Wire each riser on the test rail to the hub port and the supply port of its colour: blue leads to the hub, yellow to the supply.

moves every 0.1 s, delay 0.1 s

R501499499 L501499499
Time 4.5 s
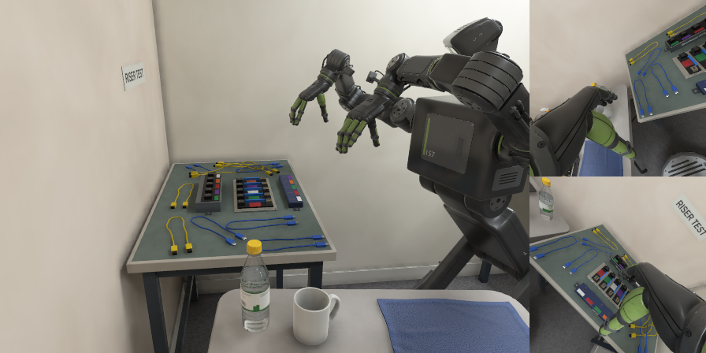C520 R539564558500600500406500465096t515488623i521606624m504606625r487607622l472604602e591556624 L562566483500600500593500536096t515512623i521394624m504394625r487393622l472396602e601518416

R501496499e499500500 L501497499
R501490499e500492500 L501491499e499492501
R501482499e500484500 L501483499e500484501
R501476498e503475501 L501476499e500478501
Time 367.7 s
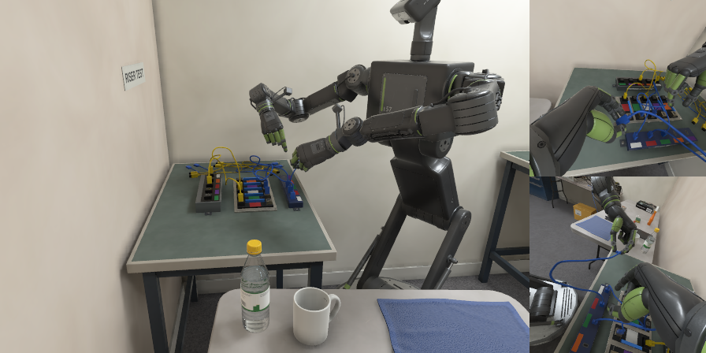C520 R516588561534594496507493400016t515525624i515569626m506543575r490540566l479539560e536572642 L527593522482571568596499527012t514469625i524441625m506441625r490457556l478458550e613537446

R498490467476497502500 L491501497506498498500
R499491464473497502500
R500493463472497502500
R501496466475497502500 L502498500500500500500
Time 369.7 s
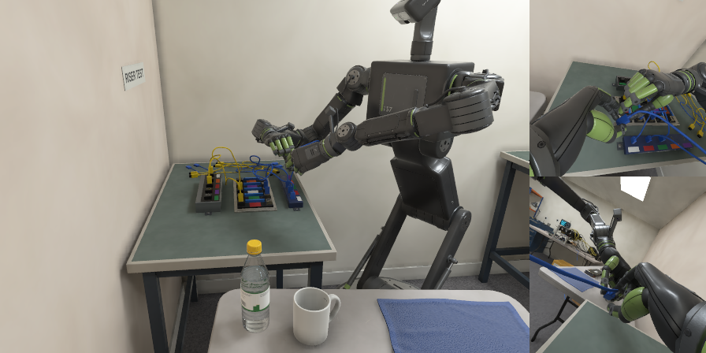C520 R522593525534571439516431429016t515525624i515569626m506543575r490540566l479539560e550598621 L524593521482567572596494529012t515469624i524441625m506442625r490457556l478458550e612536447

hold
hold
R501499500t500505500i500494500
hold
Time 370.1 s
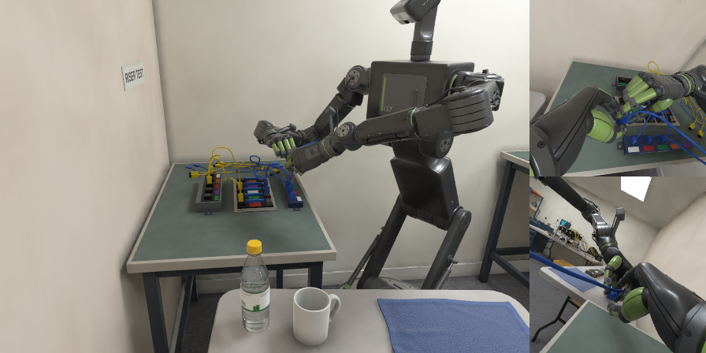C520 R523594525534571439516431429014t515526624i515567626m506543575r490540566l479539560e550598621 L524593521482567572596494529012t515469624i524441625m506442625r490457556l478458550e612536447

Ri500493500
Rt500504500i501493500
Rt500504500i501493500
Rt500504500i501493500
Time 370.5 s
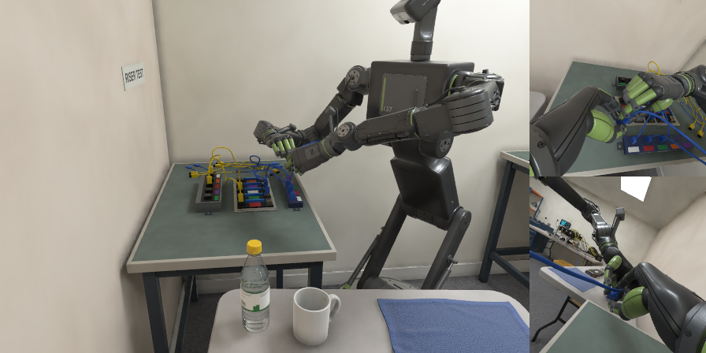C520 R523594525534571439516431429004t515532624i516559626m506543575r490540566l479539560e550598621 L524593521483567572596494529012t515469624i524441625m506442625r490457556l478458550e612536447

Rt500504500i500498499
Rt500504500
Rt500504500
Rt500505500
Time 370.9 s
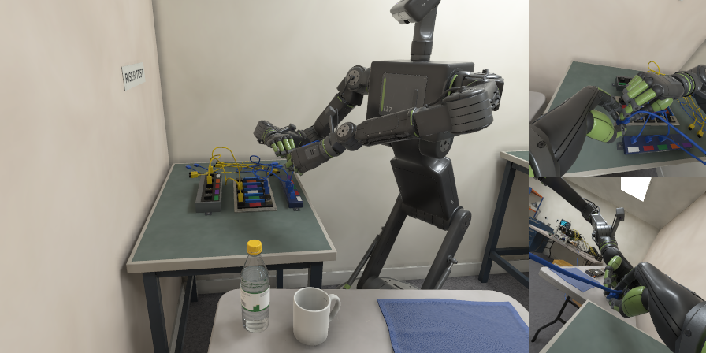C520 R523594525534571439516431429000t515536625i516559626m506543575r490540566l479539560e550598621 L524593521483567572596494529012t515469624i524441625m506442625r490457556l478458550e612536447

Rt499501499i500498499
Rt500504498i501493498m500500498r500500499l500500499
Rt501508497i502488496m500500497r500500497l500500497
Rt501510497i502487496m500500497l501500497
Rm500500497r500500497 Lt500487496
Rm500500497r500500497l501501497
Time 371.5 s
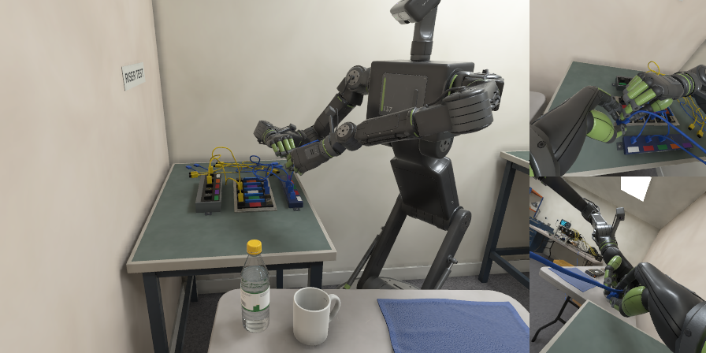C520 R523594525534571439516431429000t515538624i516557625m506544572r490540564l479539557e550598621 L524593521483567572596494529013t515469624i524441625m506442625r490457556l478458550e612536447

Rm500500497r500500497
Rm500500497r500500497l500500498
Rm500500497r500500497l500500498
Lt500490497i499504499m500505498
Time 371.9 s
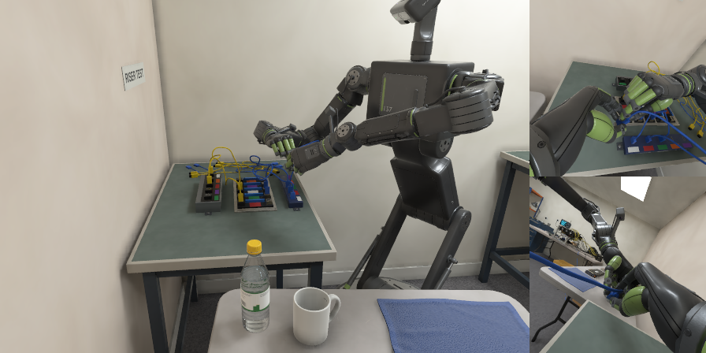C520 R523594525534571439516431429000t515538624i516557626m506544568r490540560l479540554e550598621 L524593521482567572596494529012t515469624i524441625m506442625r490457556l478458550e612536447

Rm500500497r500501498l500501498 Lt500497499i500501499m500502499
Lt500501500i500499500m500499500
Rm500500497r500501498 Lt500503500i500497500m500497500
Lt500505500i500495500m500495500
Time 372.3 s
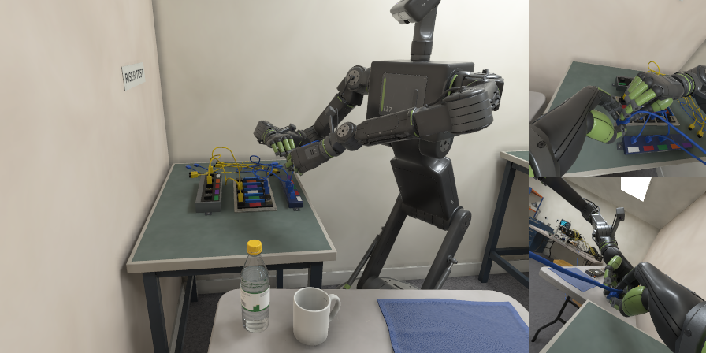C520 R523594525534571439516431429000t515537624i516557625m506544565r490541558l479541552e550598621 L524593521482567572596494529016t515470625i524440625m506440626r490457556l478458550e612536447

Rm500501498r499501499l500501499 Lt500506500i500493500m500491500r500502504l500501504
Lt500503500m500493500r500501504l500501503
Lr500502507l501502505
Rr500502499 L502498499l500501502
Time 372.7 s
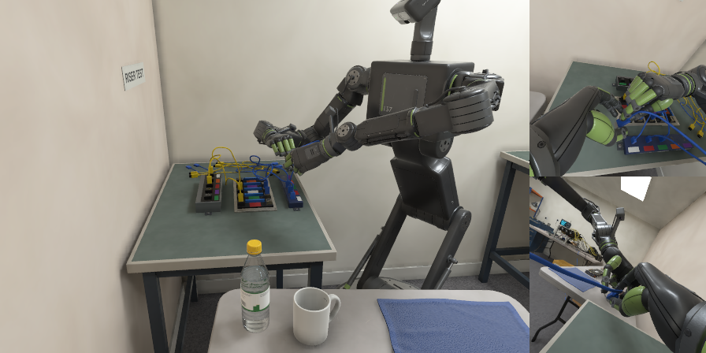C520 R523594525534571439516431429000t515537624i516556625m506545563r490541556l478541551e550598621 L524593521482567572596494529028t514475625i524433625m506432626r490458559l478459554e612536447

L503493494i500499500r500500503l500500502
L504487488r500500502l500500502
L506482482r500500502
R501498500 L507481480r500500502l501500502
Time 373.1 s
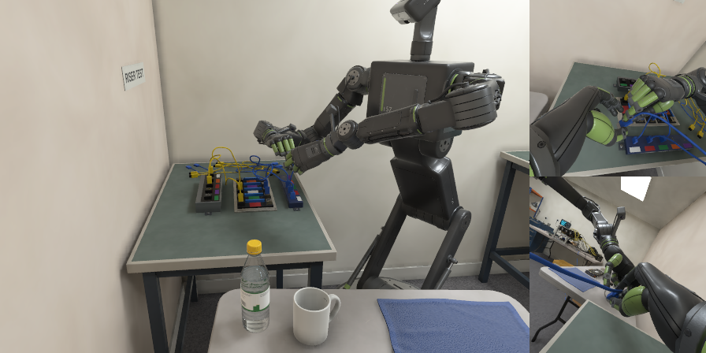C520 R523594525534571439516431429000t515537624i516556625m506545563r490543556l478542551e550598621 L525590517482567572596494529029t514475624i524432625m506431626r490459564l478460557e614530445

R496497503506502502500 L505487487
R489497506513503504500 L502495496r500500501l501500501
R484503508519504506500 L501499500l500500501
R481511509522504507500
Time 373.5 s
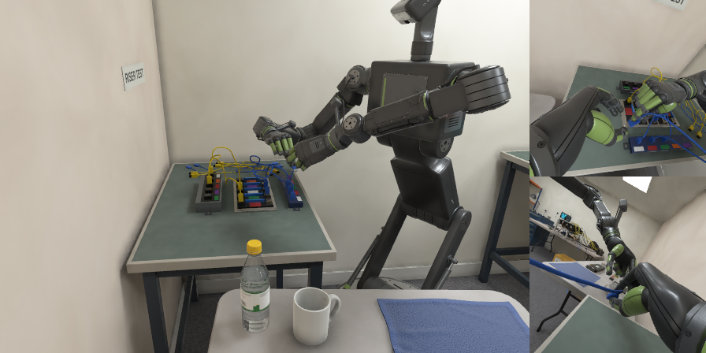C520 R519594527529580447517442421000t515537624i516556625m506545563r490543556l478542551e544593624 L526586512482567572596494529029t514475624i524432625m506431626r490459566l479460558e616524445

R481518509524505507500 Ll500501501
R482522508525506507500
R486524506524506508500
R489523504522505507500
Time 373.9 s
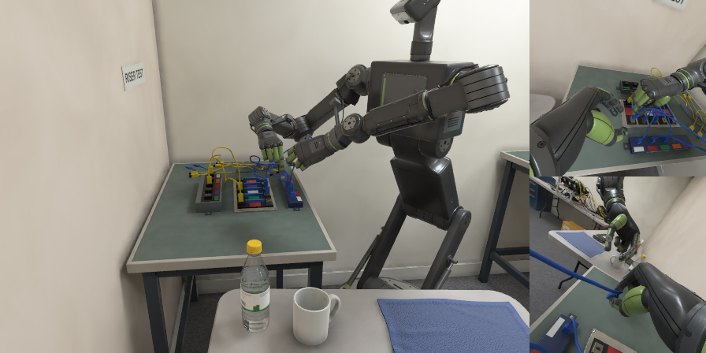C520 R510603532517596477514475404000t515537624i516556625m506545563r490543556l478542551e536585624 L526586513482567572596494529029t514475624i524432625m506431626r490459566l478461560e616524445

R494520502517503505500
R497516501512502504500
R499517501507502503500
R499519501503501501500
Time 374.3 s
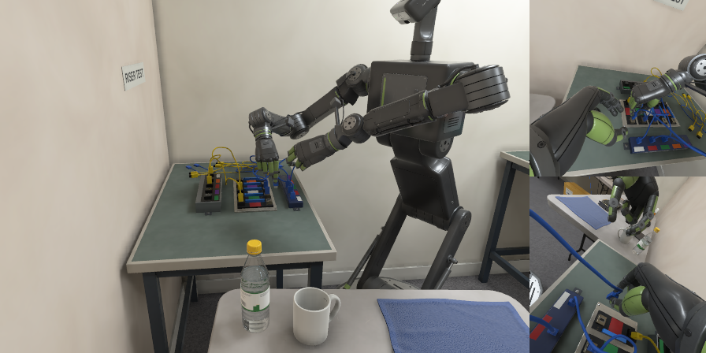C520 R506612534509600499510499401000t515537624i516556625m506545563r490543556l478542551e534584621 L526586512482567572596494529029t514475624i524432625m506431626r490459566l478461560e616524445

R497515505
R493506510
R492501513t502510496
R493501512
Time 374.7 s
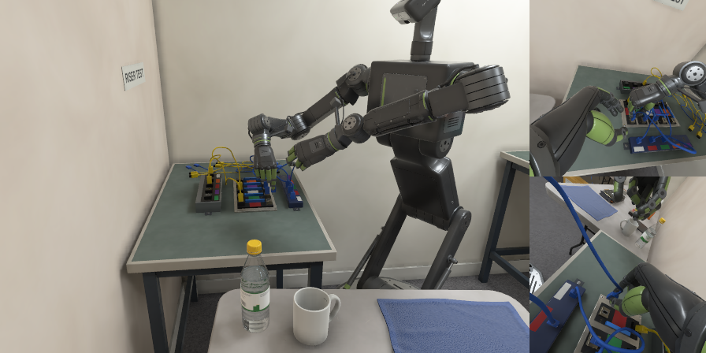C520 R504617537509600501510500401000t515537624i516556625m506545563r490543556l478542551e534584623 L526586513482567572596494529029t514475624i524432625m506431626r490459566l478461560e616524445

R495502508
R498502504
R500501502
R501500501
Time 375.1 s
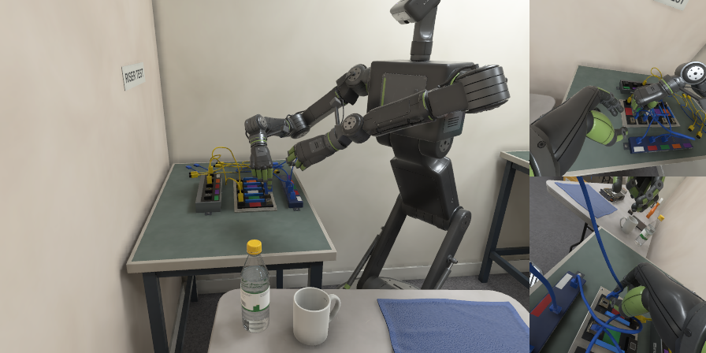C520 R502619541509600501510500401000t516537624i516556625m506545563r490543556l478542551e535584624 L526586513482567572596494529029t514475624i524432625m506431626r490459566l478461560e616524445

R501500500
hold
hold
hold
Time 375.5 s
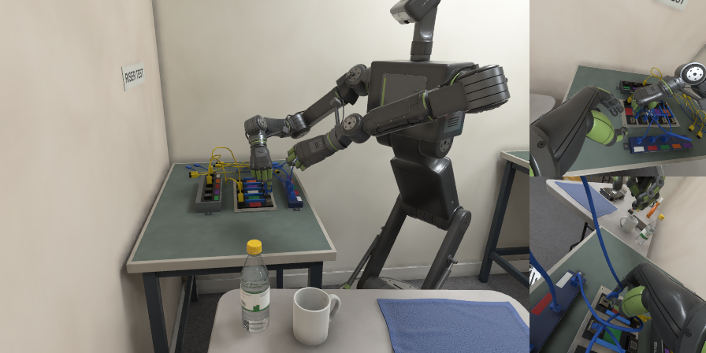C520 R502619541509600501510500401000t516537624i516556625m506545563r490543556l478542551e535584624 L526586513482567572596494529029t514475624i524432625m506431626r490459566l478461560e616524445

hold
hold
L502499501
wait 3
R500504500498497501500
R499510500497494502500
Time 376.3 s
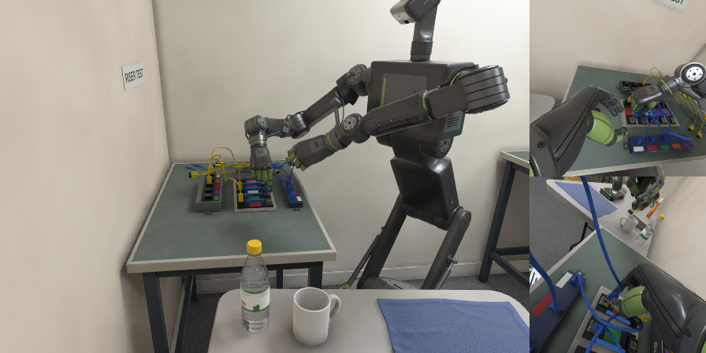C520 R502619541509600501511500401000t516537624i516556625m506545563r490543556l478542551e535584624 L526586513482567572596494529029t514475624i524432625m506431626r490459566l478461560e616525445

R500510500
R501506500
hold
R501500500500500500500
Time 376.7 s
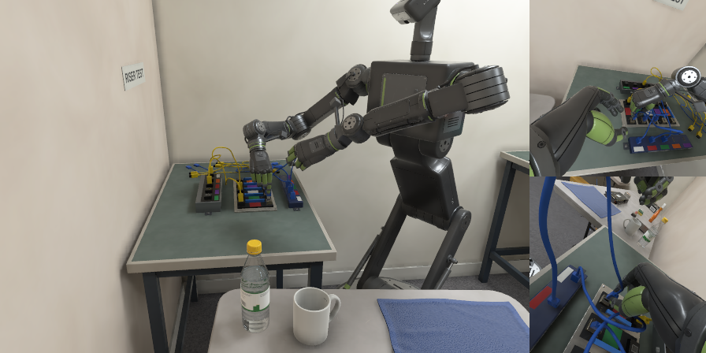C520 R501623541508600499515498401000t516537624i516556625m506545563r490543556l478542551e536585624 L526586513482567572596494529029t514475624i524432625m506431626r490459566l478461560e616525445

hold
hold
hold
R502499500
R502500501499501499500
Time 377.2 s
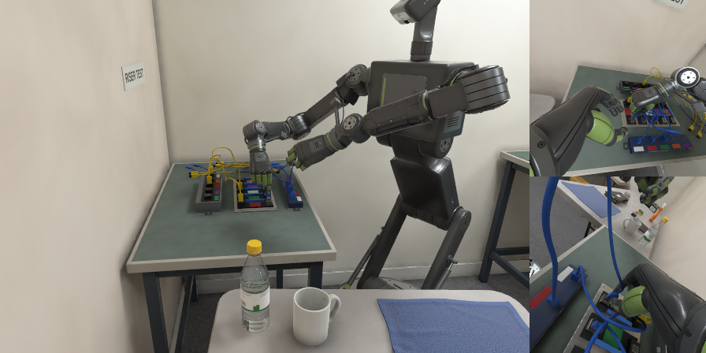C520 R501623541508600499516497401000t516537624i516556625m506545563r490543556l478542551e536585624 L526586513482567572596494529029t514475624i524432625m506431626r490459566l478461560e616525445

R502502501
R501503500 L502499500
R501503499
R501502500
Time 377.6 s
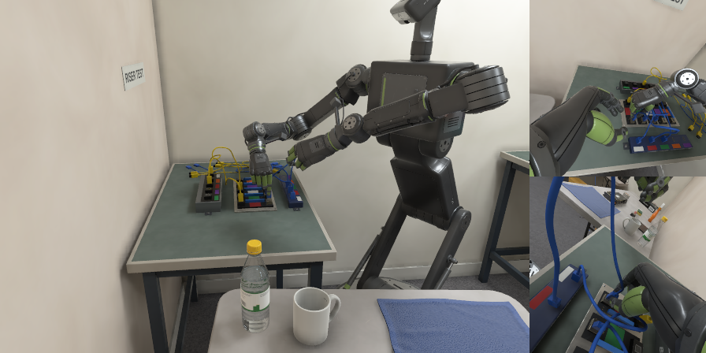C520 R501625541509600498515496401000t516537624i516556625m506545563r490543556l478542551e536586624 L526586513482567572596494529029t514475624i524432625m506431626r490459566l478461560e616525445

hold
R502501500
hold
hold
R502502501500501500500
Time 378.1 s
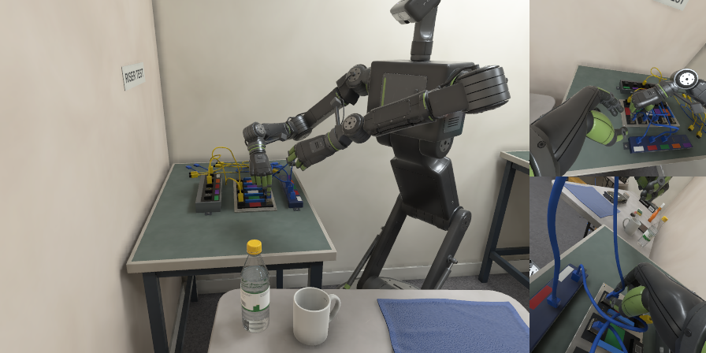C520 R501625541509600497515496401000t516537623i516556625m506545563r490543556l478542551e536586624 L526586513482567572596494529029t514475624i524432625m506431626r490459566l478461560e616525445

R502502501500503500500
R502502501500504500500
R502503501501504500500
R502503501501500500500
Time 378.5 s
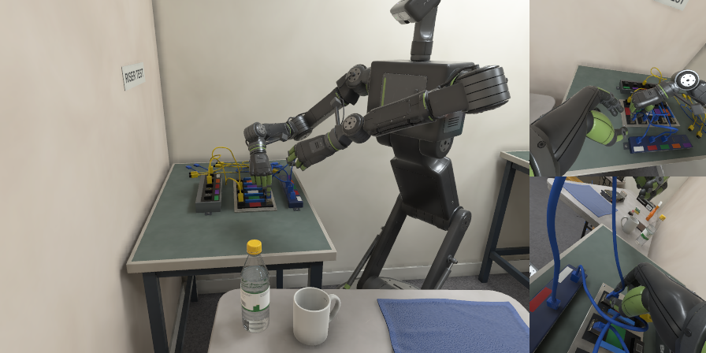C520 R501625541509600497510496401000t516538623i516556625m506545563r490543556l478542551e537586625 L526586513482567572596494529029t514475624i524432625m506431626r490459566l478461560e616525445

R503503501500496500500
R503503500500496500500
hold
R502503501501499500500
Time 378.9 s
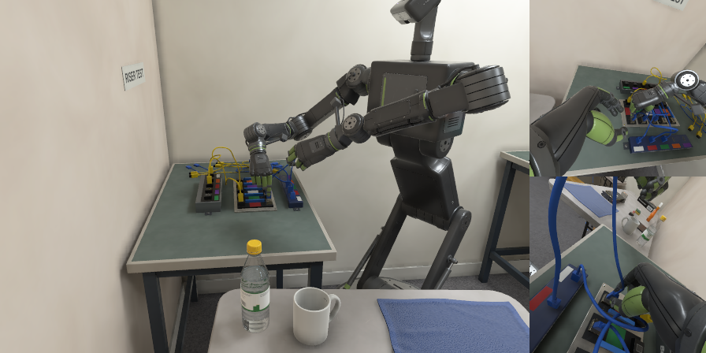C520 R501625541508600497513496401000t516538623i516556625m506545563r490543556l478542551e537586624 L526586513482567572596494529029t514475624i524432625m506431626r490459566l478461560e616525445

hold
hold
Rt501514496i503486494m500500501r500500501
Rt502525490i505475488l500500501
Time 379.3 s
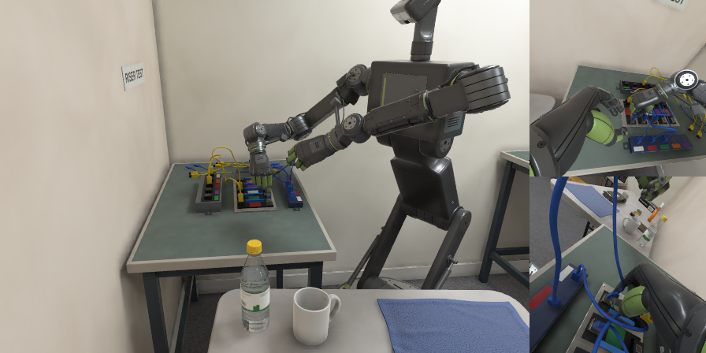C520 R501625541508600497514496401000t516538623i516556625m506545563r490543556l478542551e537586624 L526586513482567572596494529029t514475624i524432625m506431626r490459566l478461560e616525445

R503505502t504535482i507465479
R503507502t504535481
R503509503m500500499r500500499
R503510502l500500499
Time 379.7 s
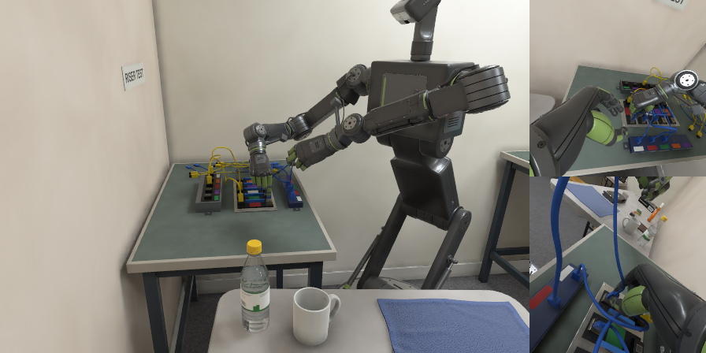C520 R501626541508600497514496401000t516539623i516556625m506545564r490543557l478542552e537586625 L526586513482567572596494529029t514475624i524432625m506431626r490459566l478461560e616525445

R503509502
R503509502
hold
hold
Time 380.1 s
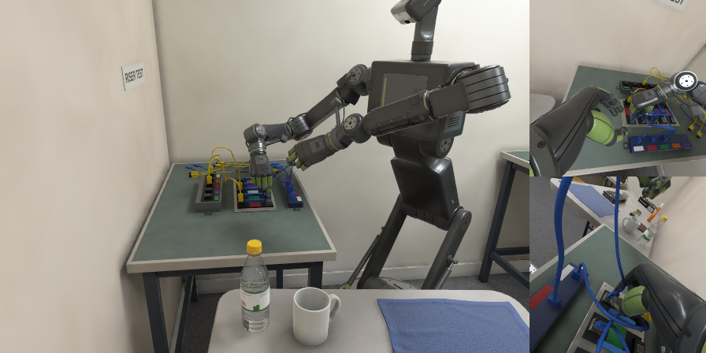C520 R501626541508600496514495401000t516540623i516557625m506545563r490543556l478542551e537586624 L526586513482567572596494529029t514475624i524432625m506431626r490459566l478461560e616525445

R504510503
R504511504
R503511503
R503510503
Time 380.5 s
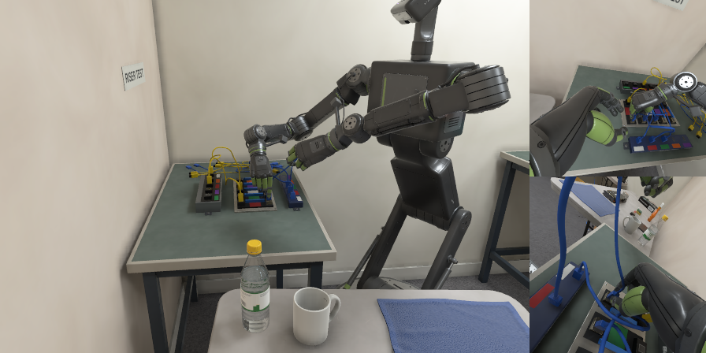C520 R501627541508600496514495401000t515540623i516557625m506545563r490543556l478542551e537586625 L526586513482567572596494529029t514475624i524432625m506431626r490459566l478461560e616525445

hold
hold
hold
R503503501
R502498500
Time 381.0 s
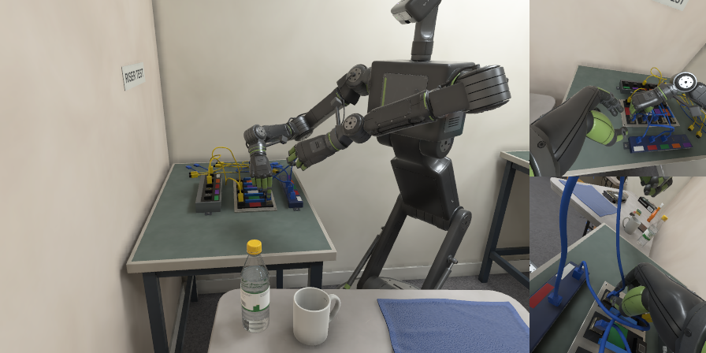C520 R501627541508600496514495401000t515540623i516557625m506545563r490543556l478542551e537586625 L526586513482567572596494529029t514475624i524432625m506431626r490459566l478461560e616525445

R502497500
R502496500
Rt505535481i508464478
hold
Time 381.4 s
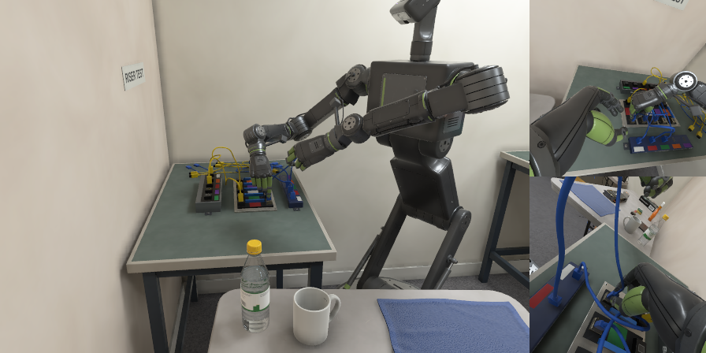C520 R501627541509600498514496401000t515539623i516556625m506545563r490543556l478542551e537586624 L526586513482567572596494529029t514475624i524432625m506431626r490459566l478461560e616525445

hold
R502498500
R501499500t505534481i508464479
Rt503524489i505474487m500500502r500499502l501500501
Rt500503498i501495497m500499504r500499503l501498505
Rt500488501i499510500m500497508r500498508l500499505
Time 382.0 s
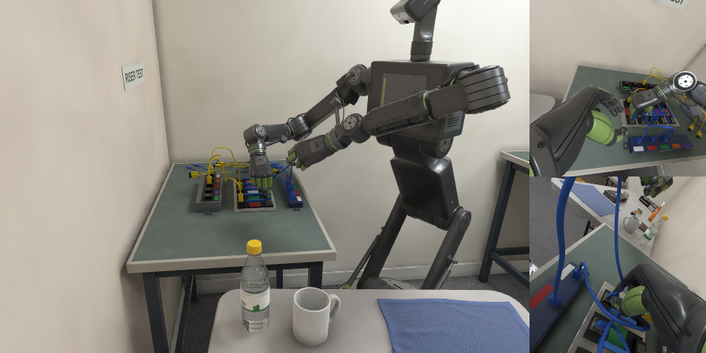C520 R501627541508600498514496401000t515539623i516557625m506545565r490542558l478541553e537586624 L526586513482567572596494529029t514475624i524432625m506431626r490459566l478461560e616525445

Rt500486501i499512500m500499508r500499505l501498507
Rt500486501i499512500m500500506l501499504
Rt500494500i500505500m500501503r500500502
Rt500499500i500501500m500500502l500500501
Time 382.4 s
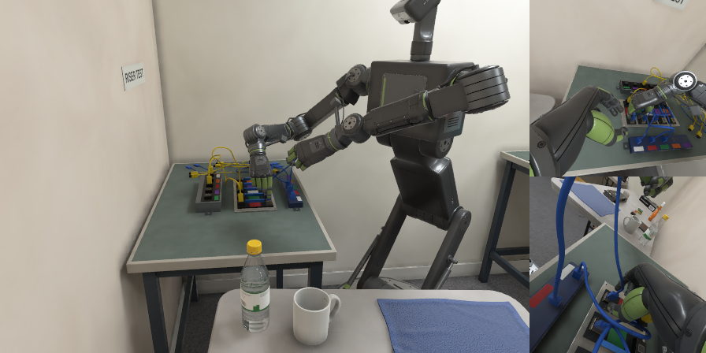C520 R501627541509600498514496401017t515524624i515569625m507543573r490541563l479539559e537586624 L526586513482567572596494529029t514475624i524432625m506431626r490459566l478461560e616525445

R502498500r500500502
R502492500i500499500r500500502
R501485500
R499476500
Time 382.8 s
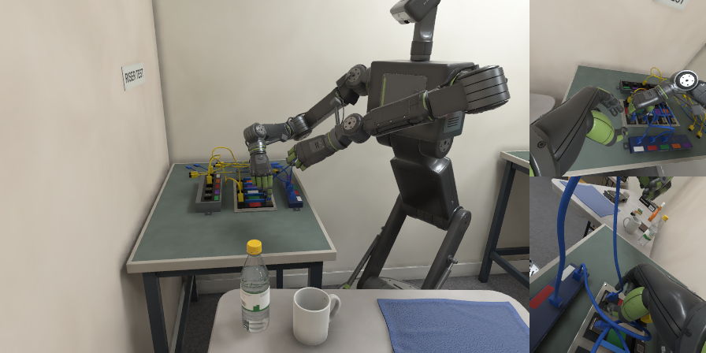C520 R501624541508600498514496401016t515525624i515569625m507543574r490541566l479539559e536585625 L526586513482567572596494529029t514475624i524432625m506431626r490459566l478461560e616525445

R498469500
R495461500
R493456502
R492452506
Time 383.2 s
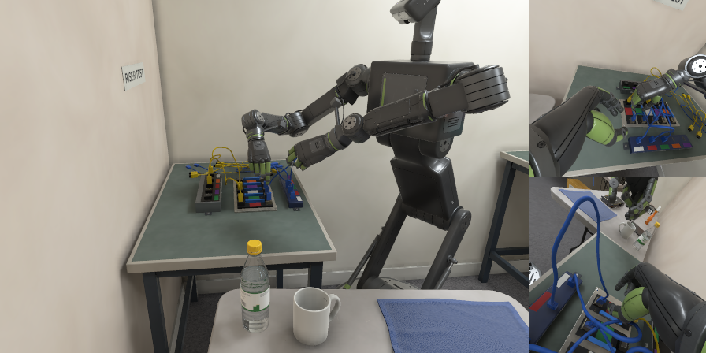C520 R499609541508600498514496401016t515525624i515569625m507543574r490541566l479539559e532580624 L526586513482567572596494529029t514475624i524432625m506431626r490459566l478461560e616525445

R493452510
R495456513
R496463513
R498477508
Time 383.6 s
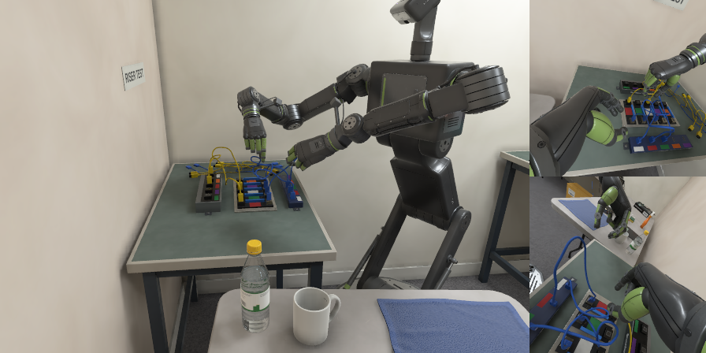C520 R495590546508600497514496401016t515525624i515569625m507543574r490541566l479539559e527573625 L526586513482567572596494529029t514475624i524432625m506431626r490459566l478461560e616525445

R500489503
hold
hold
hold
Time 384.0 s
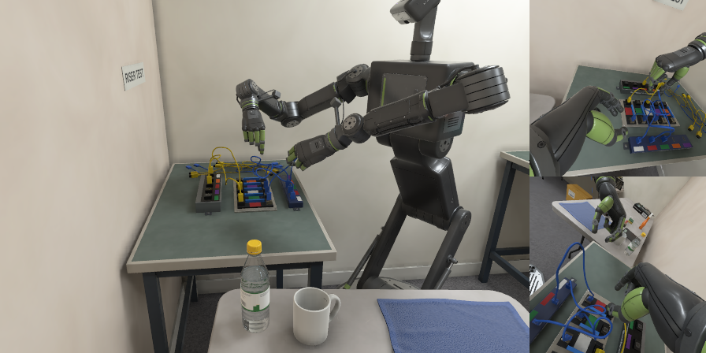C520 R495588547509600498514496401016t515525624i515569625m507543574r490541566l479539559e527571625 L526586513482567572596494529029t514475624i524432625m506431626r490459566l478461560e616525445

hold
B505494500
B512483500
B521470501
B527460501
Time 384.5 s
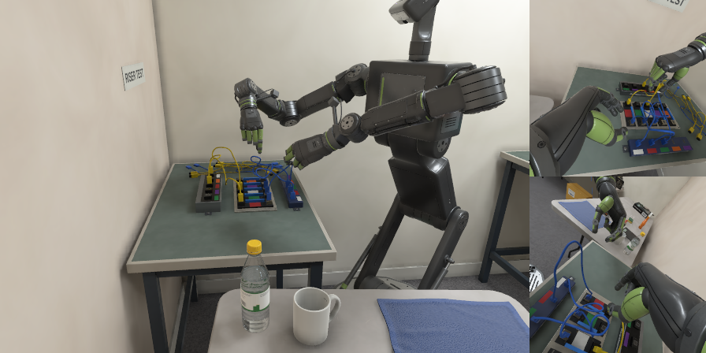C520 R489587549508600498514497401016t515525624i515569625m507543574r490541566l479539559e519572627 L520585514482566573596495529029t514475624i524432625m506431626r490459566l478461560e609525447

B532454500
B534451500
B534452501
B530456501
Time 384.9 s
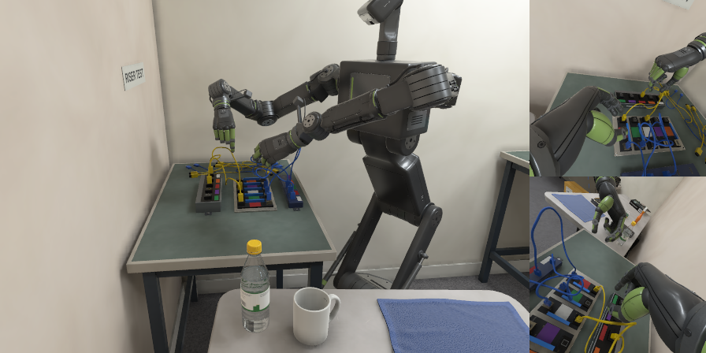C520 R463588558509600497514496401016t515525624i515569625m507543574r490541566l479539559e495571636 L494586524482567572596494529029t514475624i524432625m506431626r490459566l478461560e585525455

B525464500
B517475500
B509488500
R505497499
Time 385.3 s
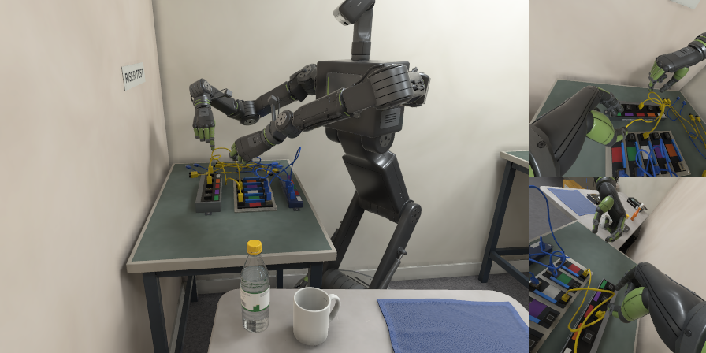C520 R450588563509600497514496401016t515525624i515569625m507543574r490541566l479539559e482571641 L481586528483567572595494529029t514475624i524432625m506431626r490459566l478461560e573525459

hold
hold
hold
hold
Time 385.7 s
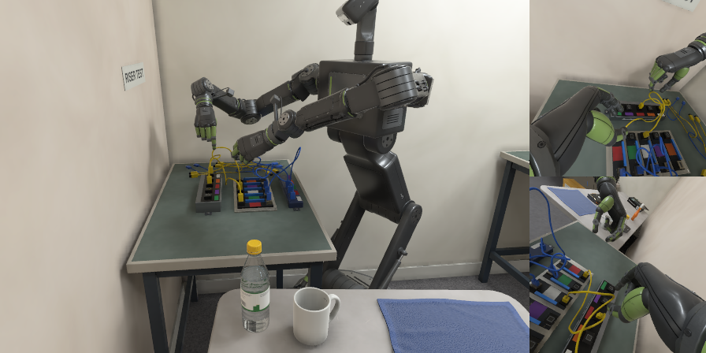C520 R452588562508600498514497401016t515525624i515569625m507543574r490541566l479539559e483571640 L483586527482567572596494529029t514475624i524432625m506431626r490459566l478461560e573525460

hold
hold
hold
hold
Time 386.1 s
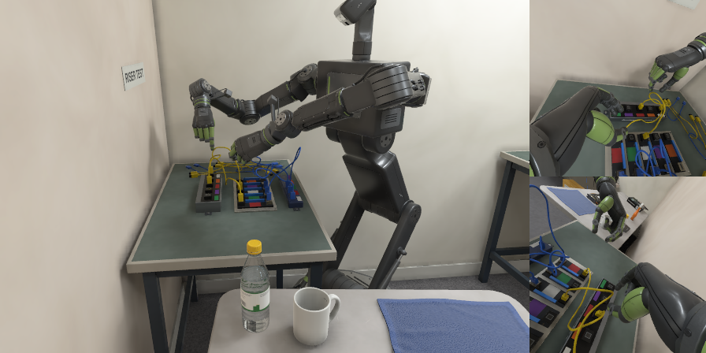C520 R451588562509600498514496401016t515525624i515569625m507543574r490541566l479539559e482571640 L482586528482567572596494529029t514475624i524432625m506431626r490459566l478461560e572525460

hold
B504501494
B515503480
B527506463
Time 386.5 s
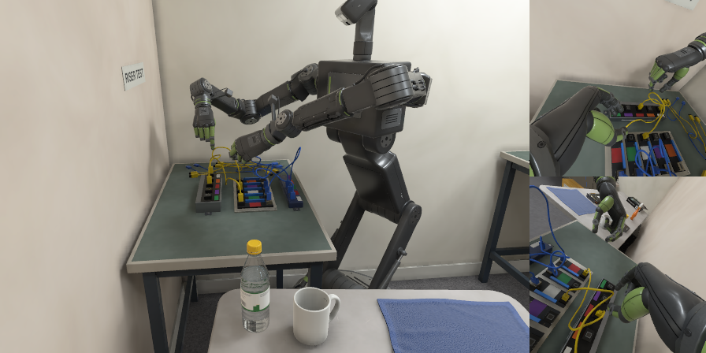C520 R450587564508600497511496401016t515525624i515569625m507543574r490541566l479539559e482571641 L480585529484567573596494527029t514475624i524432625m506431626r490459566l478461560e568525458

B534507455
B532507458
B521505472
hold
